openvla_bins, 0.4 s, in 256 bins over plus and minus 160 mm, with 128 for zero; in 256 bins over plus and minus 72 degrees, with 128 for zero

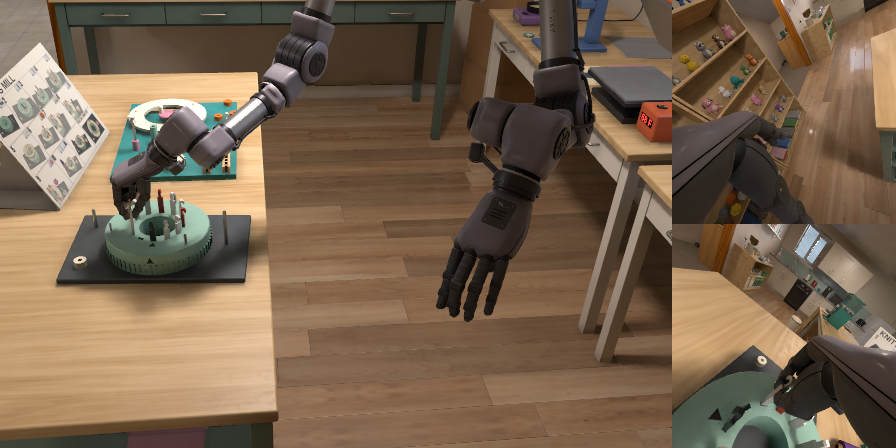R -433 -24 1533, -14 84 52, -98 -4 -20, 0, tips 14 40 124, 21 55 125, 5 45 62, -12 43 56, -28 40 51. L 188 84 1014, -3 84 55, 62 -42 67, 96, tips 15 12 123, 26 -105 124, 5 -106 125, -16 -106 122, -40 -102 103. Base. Camera 947, 3 -84 -55

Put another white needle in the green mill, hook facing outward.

128 133 132 128 128 128 1 128 128 128 128 128 128 128 128 128 128 128 128 128 128 128 128 128 128 128 128 128 255 128 128 128 128 128 128 128 128 128 128 128 128 128 128 128 128 128 128
